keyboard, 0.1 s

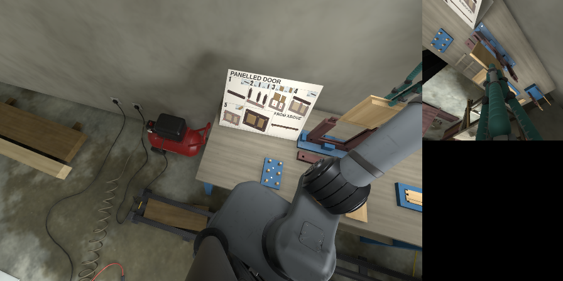R 603 498 369, -6 100 -1, 29 2 96, 12. Base. Camera 1713, 0 91 41, 100 0 0

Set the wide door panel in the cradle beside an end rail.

> f2 x12
